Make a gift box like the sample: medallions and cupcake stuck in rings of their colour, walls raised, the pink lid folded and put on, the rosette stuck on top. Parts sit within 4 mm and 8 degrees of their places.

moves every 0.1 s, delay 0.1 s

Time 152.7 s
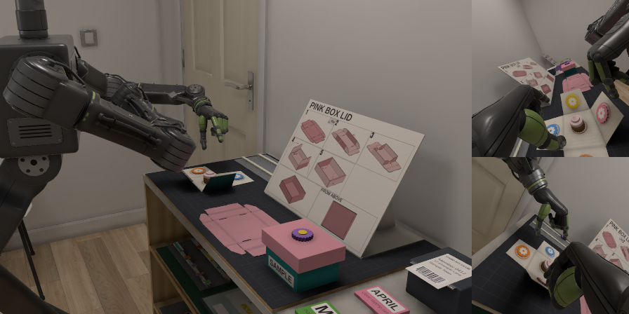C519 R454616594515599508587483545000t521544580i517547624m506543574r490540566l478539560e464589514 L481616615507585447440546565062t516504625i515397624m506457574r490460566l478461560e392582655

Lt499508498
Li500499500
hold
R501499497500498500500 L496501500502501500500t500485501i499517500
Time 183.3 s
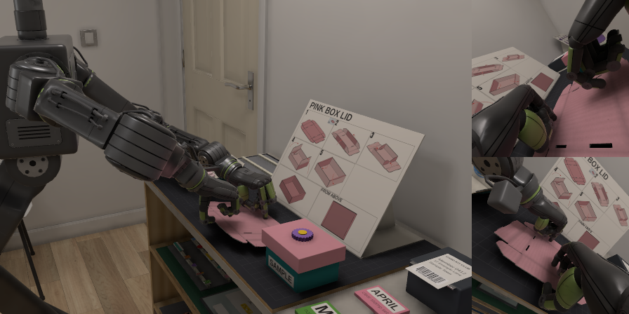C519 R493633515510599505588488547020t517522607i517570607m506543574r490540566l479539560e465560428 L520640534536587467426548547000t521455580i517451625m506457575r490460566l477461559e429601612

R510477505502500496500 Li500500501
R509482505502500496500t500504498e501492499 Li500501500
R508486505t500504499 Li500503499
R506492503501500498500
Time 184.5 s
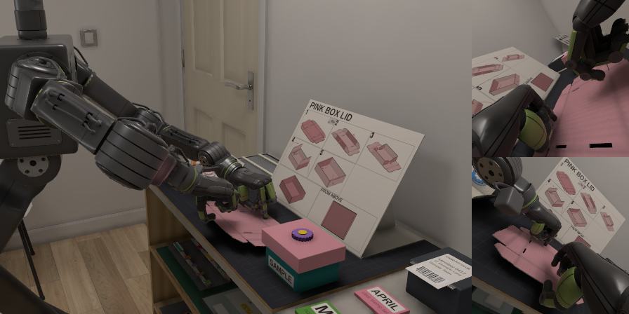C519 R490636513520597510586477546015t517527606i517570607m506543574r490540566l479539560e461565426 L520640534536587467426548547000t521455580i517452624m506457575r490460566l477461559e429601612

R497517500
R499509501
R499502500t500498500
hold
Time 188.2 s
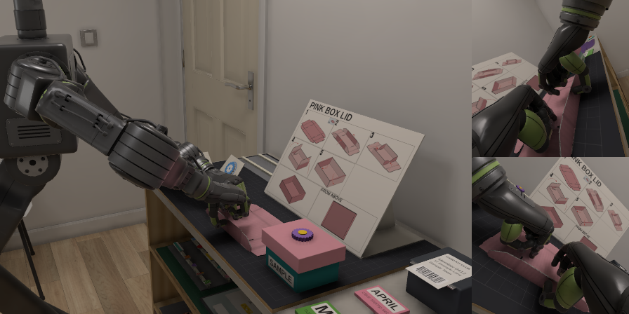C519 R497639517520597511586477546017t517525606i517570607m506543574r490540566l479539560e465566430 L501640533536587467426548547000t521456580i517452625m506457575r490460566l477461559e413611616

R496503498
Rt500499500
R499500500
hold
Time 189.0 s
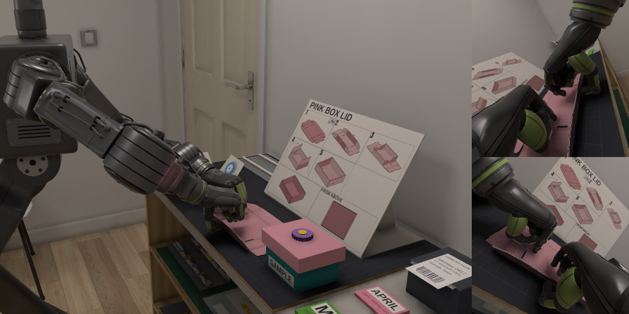C519 R496641517520597511586477546013t517527606i517567608m506543574r490540566l479539560e464567430 L501640533536587467426548547000t521456580i517452625m506457575r490460566l477461559e413611616

R502501500500499500500t500497500i501495500
R502501500500499500500
R502501500500499500500t500497500i501495500
R501501500500499500500i500495500
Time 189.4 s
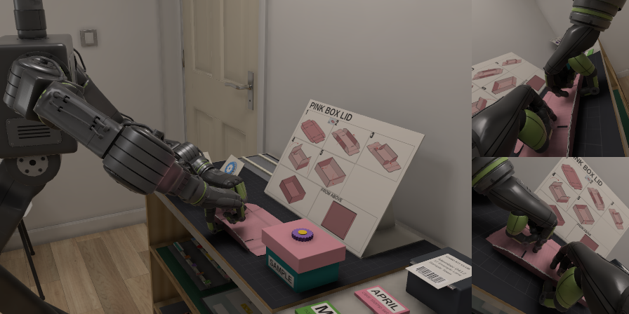C519 R497641516520597512585477547013t517525606i518562608m506543574r490540566l479539560e464567429 L501640533536587467426548547000t521456580i517452625m506457575r490460566l477461559e413611616

R501501499500499500500i500495500
Ri500495500
Ri501495500
Ri501495500
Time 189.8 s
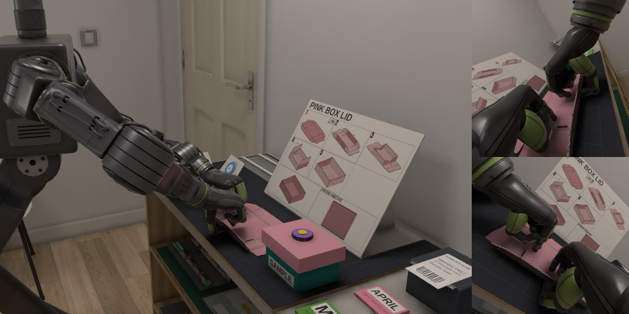C519 R497642516520597512585477548010t517525606i519557608m506543574r490540566l479539560e464567429 L501640533536587467426548547000t521456580i517452625m506457575r490460566l477461559e413611616

Ri501495500
Rt500502499i500499499
Rt500506499i500497498m500501499r500500499l500500499
Rt501505500i500498500m500501500r500500501l500499500
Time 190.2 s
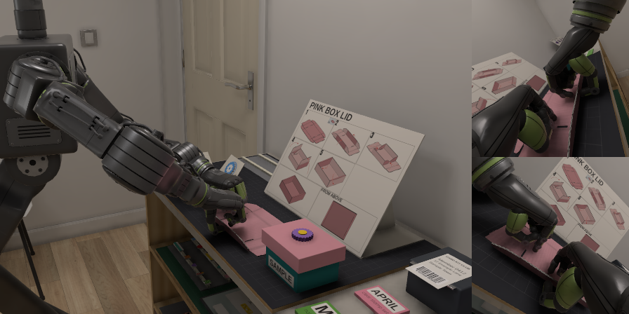C519 R497642516520597512585477548006t517527606i519553607m506543574r490540566l479539560e464567429 L501640533536587467426548547000t521456580i517452625m506457575r490460566l477461559e413611616

R500499501t500501500i500499500
Rt501502499i501497498m500500499r500500499l500500499
Rt500506497i501493495m500500497r500500497l501500497
Rt501509497i502492495
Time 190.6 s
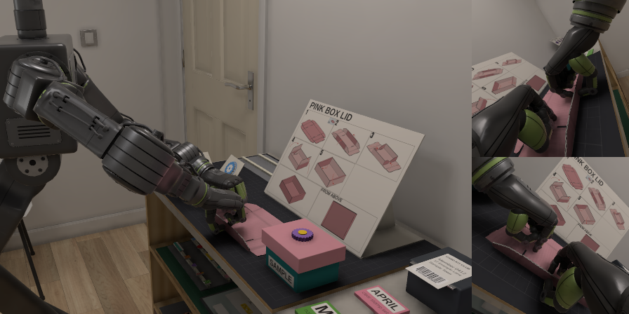C519 R497642516520597512585477548001t518530605i520549605m506544572r490540565l479539558e464567429 L501640533536587467426548547000t521456580i517452625m506457575r490460566l477461559e413611616

R501500501t501508497i502492497m500500497r500500497l501501497
Rt501510496i501492497m500500497r500500497l501500497
Rm500500497
Ri502491494m500500497r500500497l500500498
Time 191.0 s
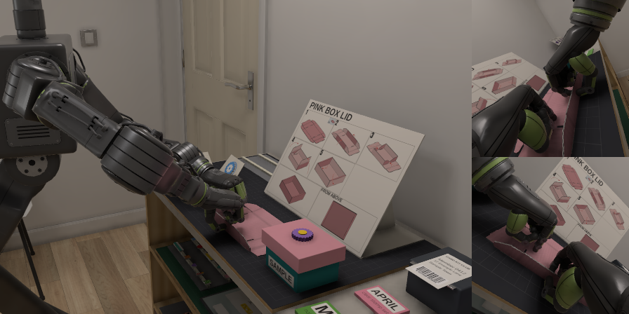C519 R497641516520597512585477548000t518534607i520547606m506544569r490540561l479539555e464567429 L501641533536587467426548547000t521456580i517451625m506457575r490460566l477461559e413611616

Rm500500497l500500498
Rt501509494m500500497r500501497l500500498
Re495510499 Li500499500
Rm500500497r500501498l500501498e489517495
Re487519494
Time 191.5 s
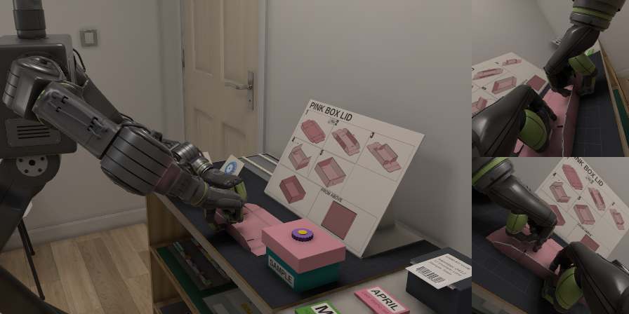C519 R497641516520597512585477548000t518534607i520547606m506544565r490541558l479539552e461570428 L501640533536587467426548547000t521456580i517451625m506457575r490460566l477461559e413611616

Re486520495
Rm500501499r499501499l500501499e486520496 Li500501500
R503501501e486519497
Re486519498
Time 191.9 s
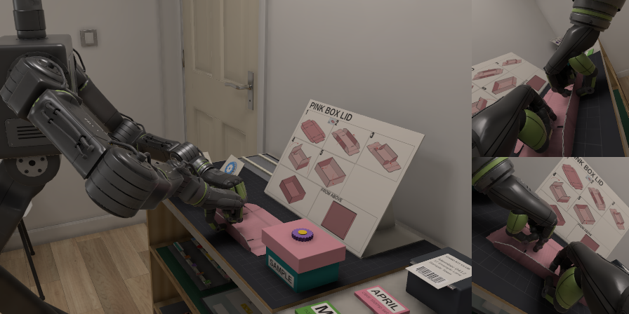C519 R497641516519597512585477548000t518534607i520547606m506545563r490541557l478541551e456578426 L501640533536587467426548547000t521456580i517451625m506457575r490460566l477461559e413611616

Rr500502499l500501500e486519499 Li499500500
Re485520500 Li500499500
Re484520501 Li499500500
Re484520502 Li499500500
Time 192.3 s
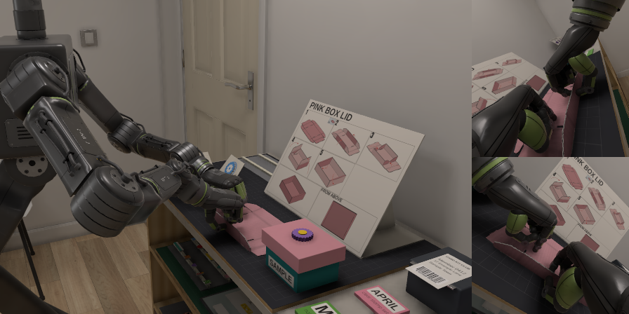C519 R497641516519597512585477548000t518534607i520547606m506545562r490543556l478542551e449585425 L501641533536587467426548547000t521456580i517452625m506457575r490460566l477461559e413611616

Re484521503 Li500499500
R502501501499500500500e484520503 L500504501e503498502
R501500500e490511502 L500490501
R501499499 L499472502i499498501
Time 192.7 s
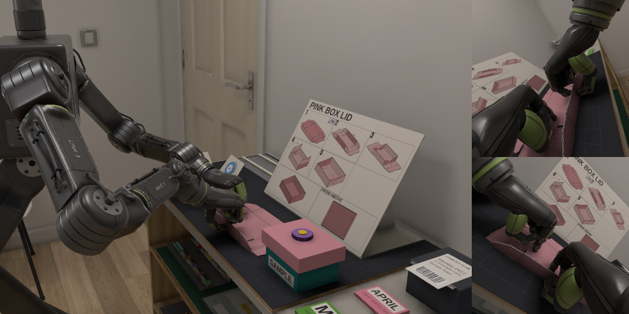C519 R497641516519597512585478548000t518534607i520547606m506545562r490543556l478542551e443592426 L501640533536588468426548547000t521456580i517453624m506457575r490460566l477461559e414610617

L496453504i499498501
R498497500 L494446505i500498501
R498489500500499500500 L495458504
R498477501500498500500 L498473505i500501500
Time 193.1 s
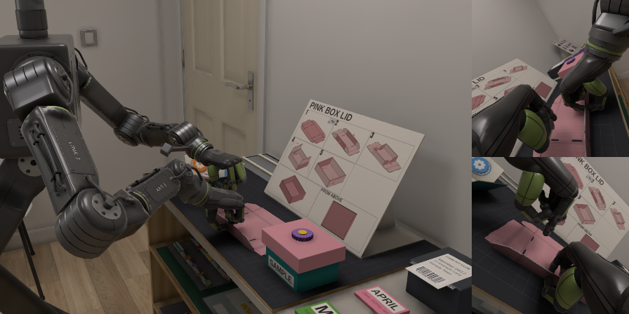C519 R497641516519597512585478548000t518534607i520547606m506545562r490543556l478542551e444591425 L500622535535588468425547547000t521456580i517451625m506457575r490460566l477461559e418604621

R499464501500495500500 L502477515501498501500
R499457503500490500500 L504477527501496502500
R499462505500483500500 L506484541501495503500
R498471508500476500500 L509491552501495503500
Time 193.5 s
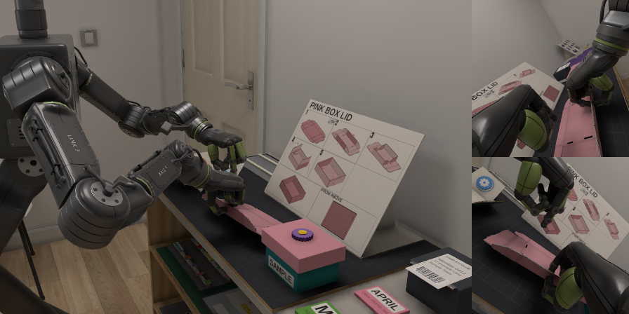C519 R497625517518597514578477558000t518534607i520547606m506545562r490543556l478542551e448582422 L501612543535589470423545544000t521456580i517453624m506457575r490460566l477461559e419599628

R497480509500471501500 L510496557501495503500
R498486510500469501500 L510498558502494503500e487478531
R499488510500468500500 L510498559502494503500
R499488511500467500500 L510498558502494503500
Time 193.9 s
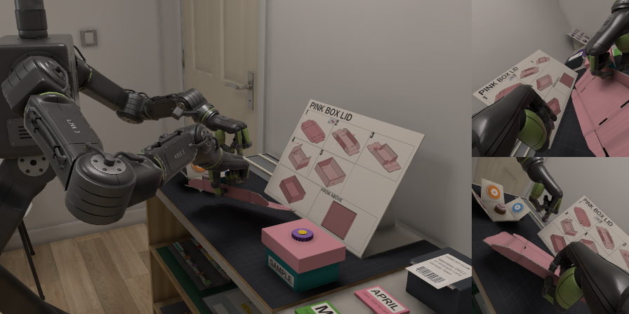C519 R496618521510598519547478586000t518534607i520547606m506545562r490543556l478542551e453572420 L505611568533591475417540539000t521456580i517452624m506457575r490460566l477461559e413589642

R498487512501467500500 L510498555501494503500
R497487513501467500500 L508498550501494503500
R496488512501467501500e520513525 L506498537501496502500
R496488511501470501500 L503499523501498502500
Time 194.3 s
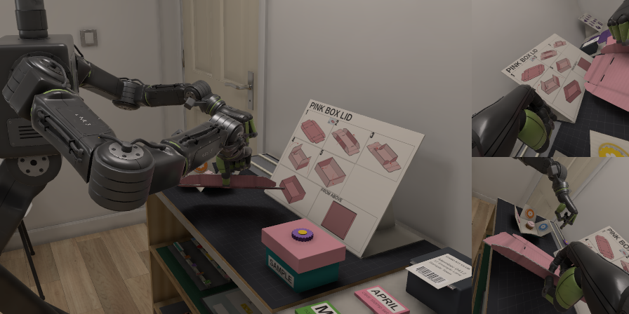C519 R496613526500597522501478597000t518534607i520547606m506545562r490543556l478542551e461573428 L509610591530593479412536532000t521456580i517452624m506457575r490460566l477461559e408583649

R497492508500478500500 L501499511501499501500
R498494505500486500500
R498497502500493500500
R498498500
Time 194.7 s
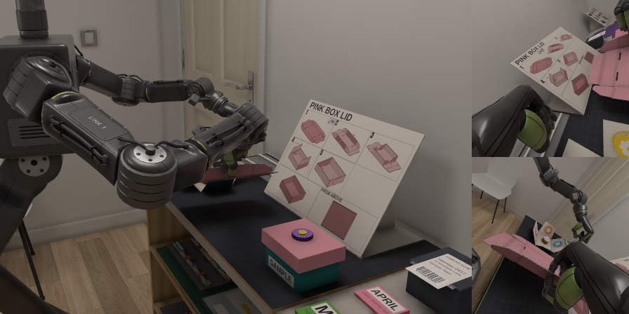C519 R495610529492597522473477593000t518534607i520547606m506545562r490543556l478542551e466575435 L510610595530593480412535531000t521456580i517452624m506457575r490460566l477461559e408582650

hold
hold
hold
Rt500508495i502490493
R499500499 L499499499
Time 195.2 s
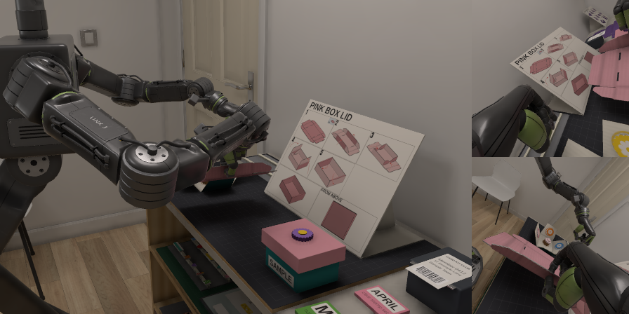C519 R494610529492597522472477593000t518534607i520547606m506545562r490543556l478542551e466575435 L510610595530593480412535531000t521456580i517452624m506457575r490460566l477461559e408582649

hold
L499500499
hold
hold
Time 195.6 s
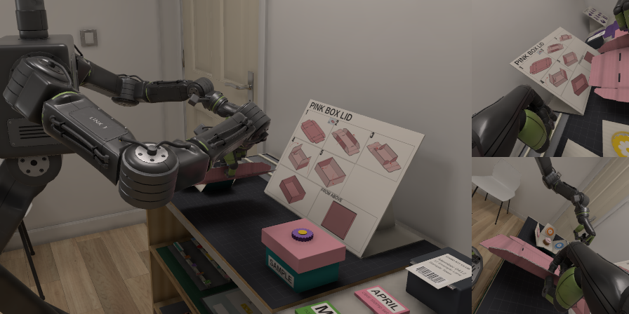C519 R494610529492597522473477593000t517534607i520547606m506545562r490543556l478542551e465575435 L510611595530593480412535531000t521456580i517452624m506457575r490460566l477461559e408582649

hold
B498497501
B493490505
B486481509
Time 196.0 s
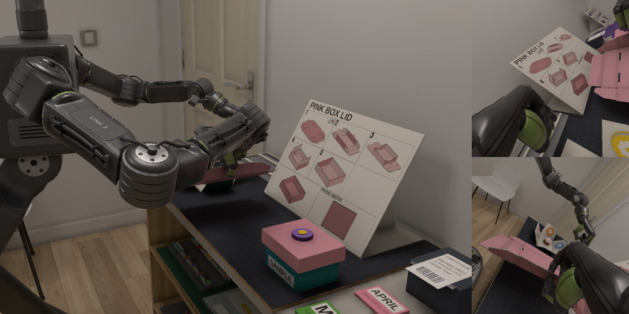C519 R494610528492597521472477593000t517534607i520547606m506545562r490543556l478542551e465575434 L508611594530593480411535530000t521456580i517452624m506457575r490460566l477461559e407582648

B480471514
B474462517
L499497495 B470455521
B466451523
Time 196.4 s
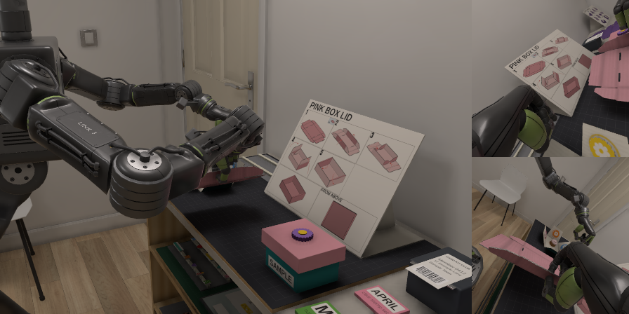C519 R488610515491597521467477592000t517534607i520547606m506545562r490543556l478542551e464575420 L499611582531593482410535526000t521456580i517452624m506457575r490460566l477461559e395582631

B464448525
B464446525
B464446525
R500499499 B465449524
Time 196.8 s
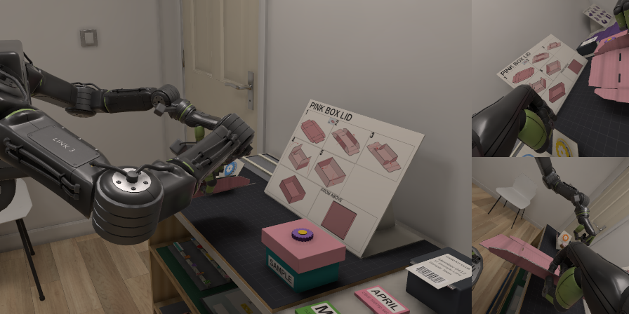C519 R480610497489597521461477589000t517534607i520547606m506545562r490543556l478542551e464575400 L487611564532593484408535519000t521456580i517452624m506457575r490460566l477461559e379582605

B468453522
B472459519
B477466516
B483475512
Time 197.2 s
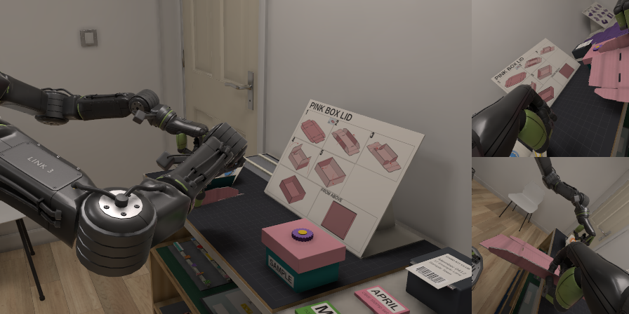C519 R475610481488597520455477586000t517534607i520547606m506545562r490543556l478542551e465575384 L478610548533593487407535514000t521456580i517452624m506457575r490460566l477461559e368582583

B489484508
hold
hold
hold
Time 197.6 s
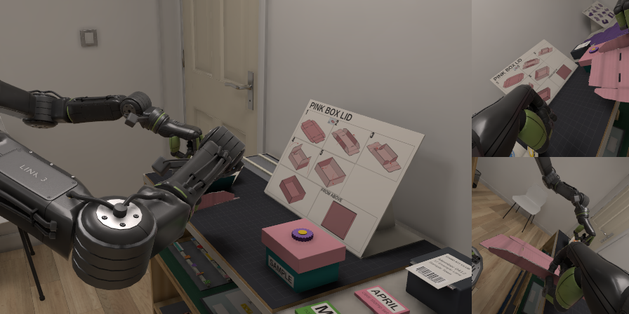C519 R474610478488597520454477586000t517534607i520547606m506545562r490543556l478542551e465575381 L476611546533593487407535512000t521456580i517452624m506457575r490460566l477461559e365582579

Ri502490491
hold
hold
hold
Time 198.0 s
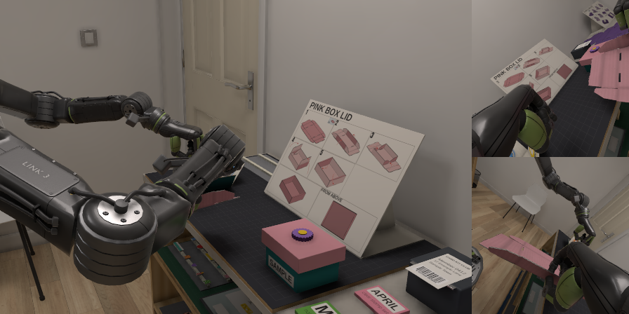C519 R474610478488597520454477586000t517534607i520547606m506545562r490543556l478542551e465575381 L476611546533593487407535513000t521456580i517452624m506457575r490460566l477461559e365582579

hold
hold
hold
R502502507 L498498500
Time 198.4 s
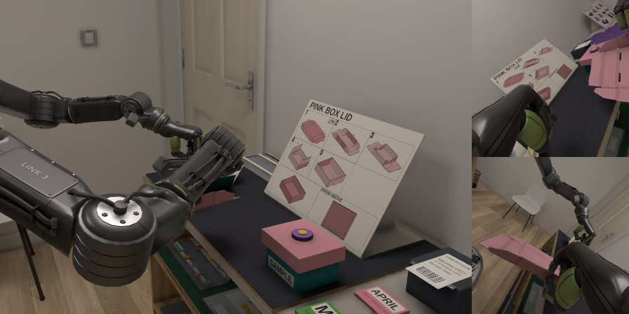C519 R474610478488597520454477586000t517534607i520547606m506545562r490543556l478542551e465575381 L476611546533593487407535512000t521456580i517452624m506457575r490460566l477461559e365582579

R507505515500501500500 L497497500
R513510528500503500500 L497497500
R519514538500504500500 L497498500500499500500
R522517545500504499500
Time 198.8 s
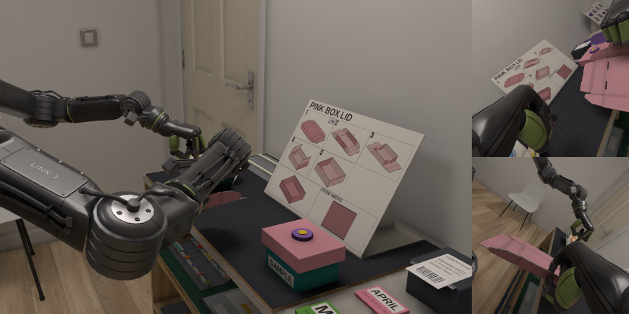C519 R481615492488597520458477588000t517534607i520547606m506545562r490543556l478542551e468578392 L475610546533594487407534512000t521456580i517452624m506457575r490460566l477461559e364582579

R523520547500504499500
R520525541500504499500
R516531532500503499500
R510538520501502499500e495511529
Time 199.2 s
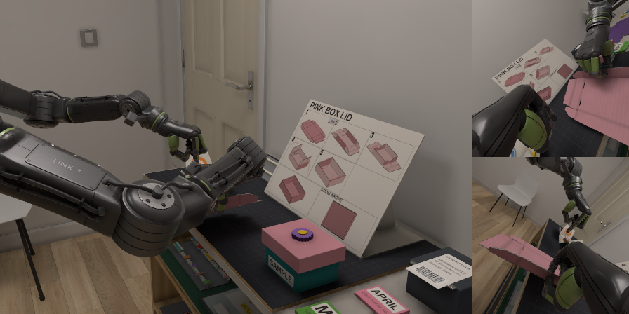C519 R489625508489597520462477590000t517534607i520547606m506545562r490543556l478542551e469583412 L475610546533594487407534512000t521456580i517452624m506457575r490460566l477461559e364582579

R504542509
R501535501
R499523499
R499510499500501499500
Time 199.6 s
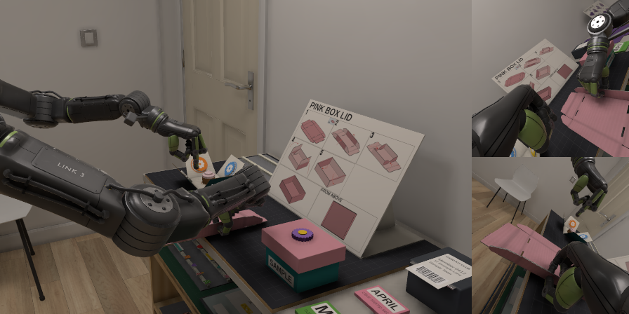C519 R490640510490597521462477590000t518534607i520547606m506545562r490543556l478542551e466588418 L475610546533593487407535512000t521456580i517452624m506457575r490460566l477461559e364582579

hold
R500499499
hold
hold
hold
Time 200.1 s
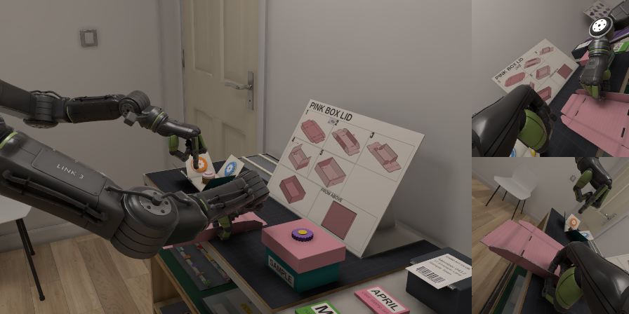C519 R490641510491597521463477590000t517534607i520547606m506545562r490543556l478542551e466588418 L475610546533593487407535512000t521456580i517452624m506457575r490460566l477461559e364582579

R499499499
L499498498
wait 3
Rt500504498i501495496
R499498499t500500501i500499500
Rt500498500i500502501
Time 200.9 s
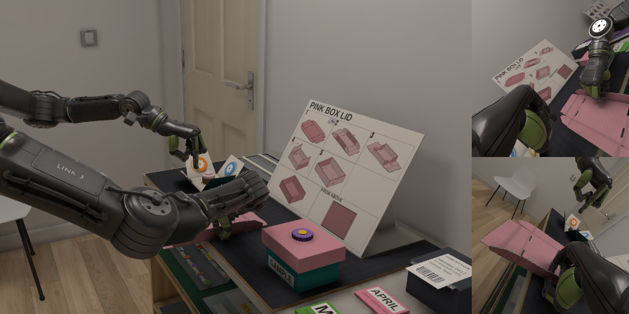C519 R490641510491597521463477590000t517534607i520548606m506545562r490543556l478542551e466588418 L475610546533593487407535512000t521456580i517452624m506457575r490460566l477461559e364582579

Rt500495500i500504501
R500497500t500490499i499516501m500500502r500499502l500499501
R500496499t499482500i497524500m500499507r500497503l501497503
R500490497t499489500i497521500m500498508r500499505l500499504
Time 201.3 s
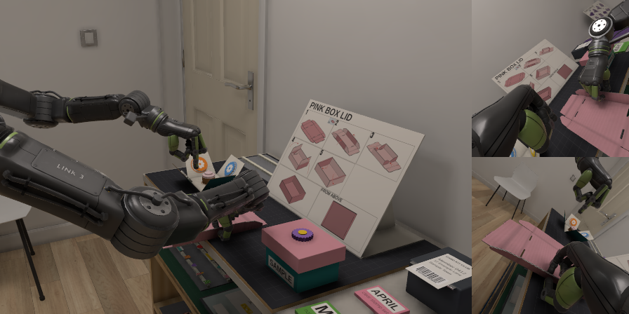C519 R490640510491597521463477590009t517527607i520557607m506545564r490542557l478541551e466588418 L475610546533593487407535512000t521456580i517452624m506457575r490460566l477461559e364582579

R501482495t499497499m500499508r500499503l500499503
R502471493m500500505r500501505l500501504
R504464490m500500503r500499505l501499505
R504468491t500501500m500500502r500499505
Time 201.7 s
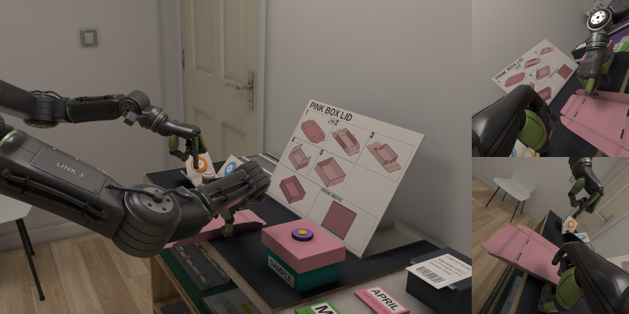C519 R491629508491597521463477590023t516520606i517574607m506543573r490541563l478540557e468584413 L475610546533593487407535512000t521456580i517452624m506457575r490460566l477461559e364582579

R502478493
R500489496
R500495498
hold
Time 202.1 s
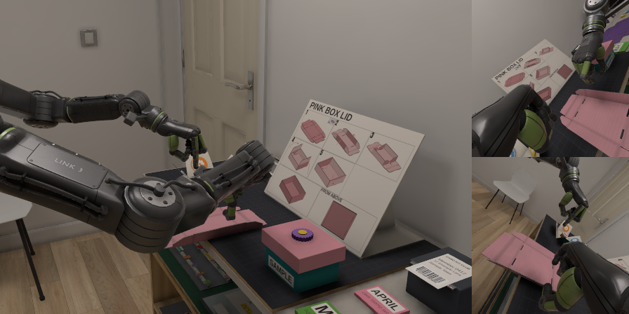C519 R492624506491597521463477590023t516521606i517574607m506543574r490540566l479539559e469582412 L475610546533593487407535512000t521456580i517452624m506457575r490460566l477461559e364582579

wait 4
R499499499
hold
hold
Rt504502501i499503502m500500501
Rt523513504i499519508m499499515r500499505l500500501
Rt543532498i501542506m498529545r498509535l500499513
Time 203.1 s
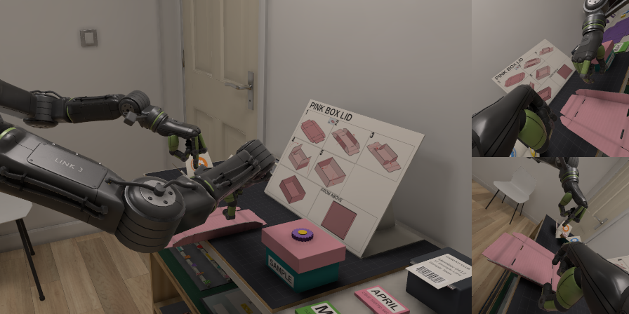C519 R492624506491597521463477590022t522523608i516579611m506542577r490540567l479539560e469582412 L475610546533593487407535512000t521456580i517452624m506457575r490460566l477461559e364582579

Rt547551485i505559492m497581545r494551554l492521540
Rt528561470i507546485m499602516r493595533l483564538
Rt499556467i508525486m500580488r494596498l481578515
Rt488535478i507509492r498560477l486560491
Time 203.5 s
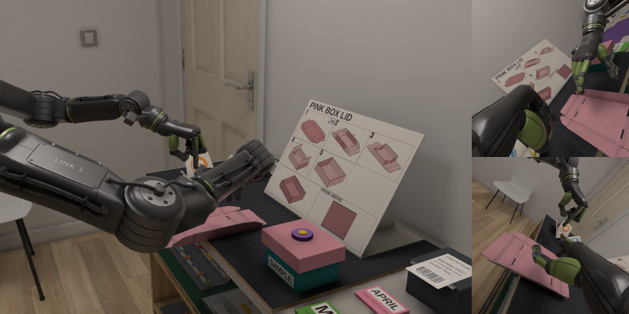C519 R492624506491597521463477590033t567594580i523639601m504644611r483634608l462604599e469582412 L475610546533593487407535512000t521456580i517452624m506457575r490460566l477461559e364582579

Rt492514490i503500501m500508494l496520491
Rt497496503i495478518m500478512r500496503l499504497
Rt494479512i491446528m500428513r502452521l501484508
Rt482465513i492420522m501406484r506409503l511444505
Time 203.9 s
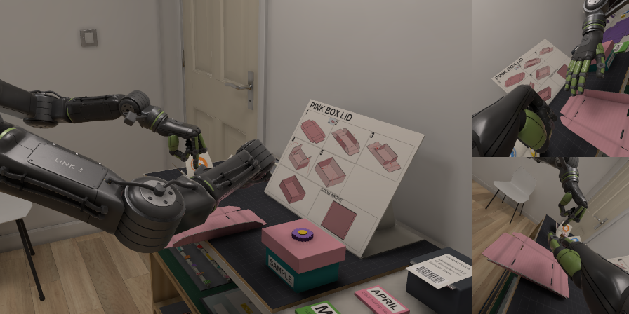C519 R492624506491597521463477590010t558595581i520619618m504621623r483631610l460612595e469582412 L475610546533593487407535512000t521456580i517452624m506457575r490460566l477461559e364582579

Rt469455503i498428507m502423457r507409464l517427478
Rt470462494i501457498m502463457r505444451l514444460
Rt479475493i501484497m501491478r502483465l510477465
Rt491490497i500496499m500498493
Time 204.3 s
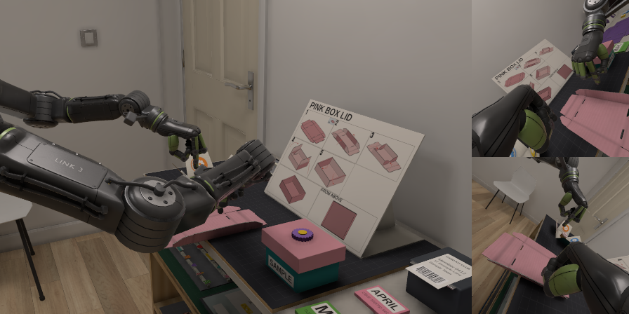C519 R492624506491597521463477590000t524546583i517550625m506544579r490540572l478539564e469582412 L475610546533593487407535512000t521456580i517452624m506457575r490460566l477461559e364582579

Rt495498497m500500495r500499494l501500494
R497499498500503501500t499499498r500501495e501497495 L501501496
R493500495501508501500t499499498e499501484 L504506490
R488502490502517501500t499499499e494506468 L509514480
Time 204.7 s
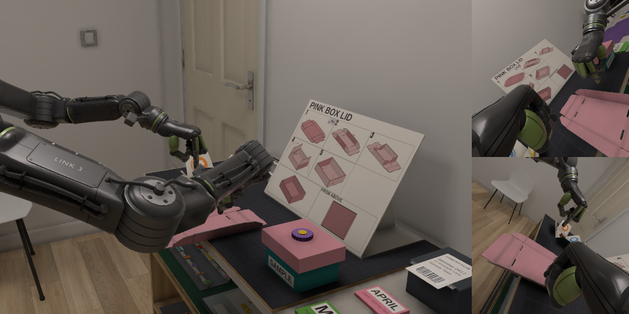C519 R491624505492597522471476593000t522544581i518548625m506544575r490540566l478539560e469581408 L476612544533593487407535512000t521456580i517452624m506457575r490460566l477461559e366583578

R482504486503526502500e490506455 L514522469
R478503484505530503500t499500500e488504453 L516526465500501500500
R477503485505529503500e483511461 L515527469
R477503487504528503500e479518471 L512525473
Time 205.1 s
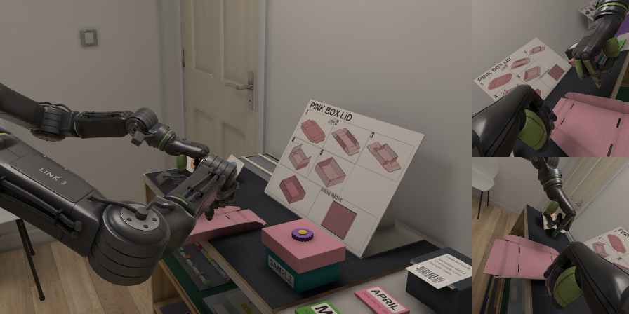C519 R483626499498596529508471596000t521544581i518548625m506544575r490540566l478539560e464584389 L483622531532594487407534513000t521456580i517452624m506457575r490460566l477461559e374591570

R478503489504527503500e475526479 L508525480
R479503489504527503500e466538487 L505525488
R481504488504528503500e461543494 L503523493
R484507489504526502500 L501518497
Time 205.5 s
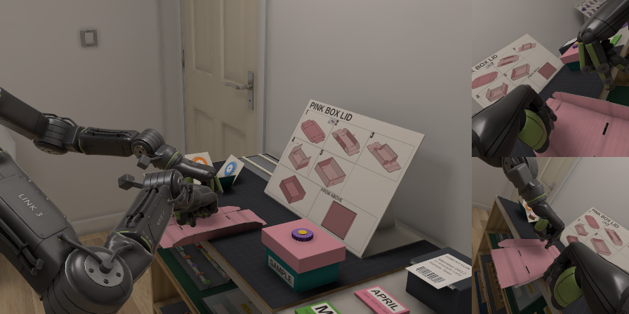C519 R475628494506594534546468583000t521544581i518548625m506544575r490540566l478539560e450599382 L486633525533594487407534512000t521456580i517452624m506457575r490460566l477461559e377597564

R487509492503522501500 L499513499
R493509495501514501500 L499505500
R497507498500506501500
hold
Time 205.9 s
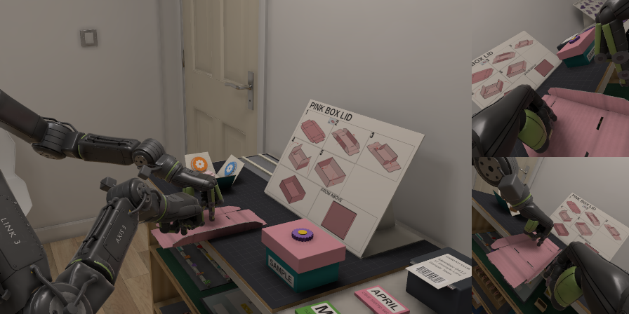C519 R471631491512593535564466569000t521544581i518548625m506544575r490540566l478539560e440608383 L486637525533594487407534513000t521456580i517452624m506457575r490460566l477461559e377599563

hold
R499500500
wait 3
L499499501
hold
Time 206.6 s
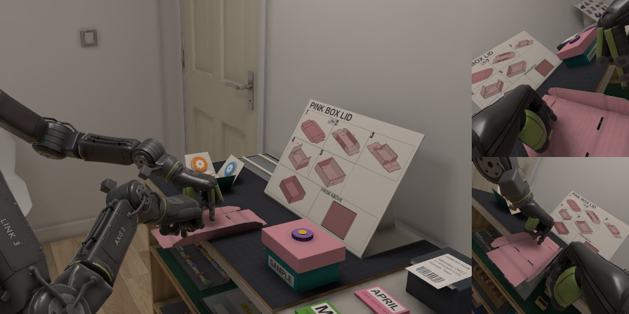C519 R471632491512593534564467570000t521544581i518548625m506544575r490540566l478539560e440608383 L486637525533594487407534512000t521456580i517452624m506457575r490460566l477461559e377599563

L499499501
hold
hold
R499513501 L499505499
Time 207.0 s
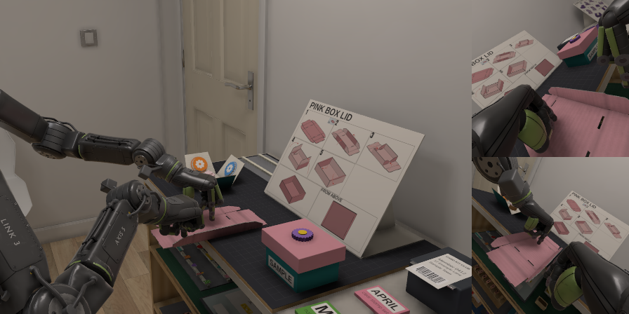C519 R471632492512593534564467570000t521544581i518548625m506544575r490540566l478539560e440608383 L486637525533594487407534512000t521456580i517452624m506457575r490460566l477461559e377598563

R498524503 L499511499
R492517510 L499513498
R489502516 L499509499
R491495518 L498509500
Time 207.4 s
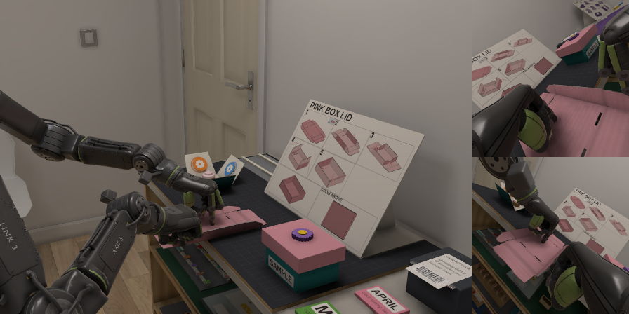C519 R469638495512593534564467570000t521544581i518548625m506544575r490540566l478539560e436612387 L486640525534593487407535512000t521456580i517453624m506457575r490460566l477461559e376600562

R497493519
R504494518i499500500
R509495517
R514497513
